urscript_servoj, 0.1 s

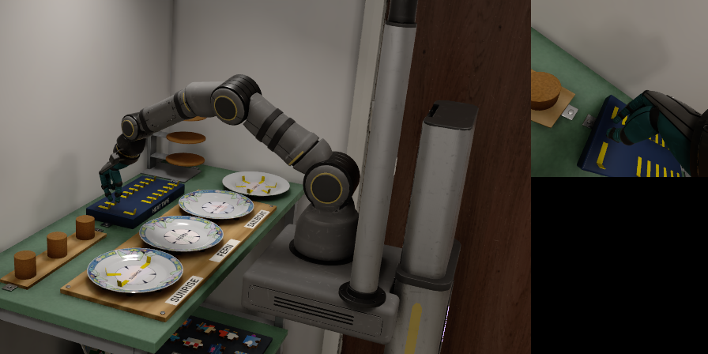R joints -3 52 -19 70 16 33 -1, 634 -88 59, -16 4 -99, 94 -28 -17, 5, tips 12 27 105, 13 52 106, 5 37 62. Torso joints 539. Base. Camera -238 1326 731, 30 -89 -34, -94 -34 8
servoj([-0.0460, 0.8999, -0.3240, 1.2253, 0.2823, 0.5843, -0.0118])
rq_move(240)
set_thumb([0.012, 0.027, 0.105])
set_index([0.013, 0.052, 0.106])
set_middle([0.005, 0.037, 0.062])
set_torso([0.539])
set_base([0.000, 0.000, 0.0000])

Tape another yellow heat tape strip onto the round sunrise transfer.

servoj([0.2218, 1.0319, -0.0922, 0.9849, 0.3220, 0.6556, -0.4432])
rq_move(241)
set_base([0.000, 0.000, -0.0002])
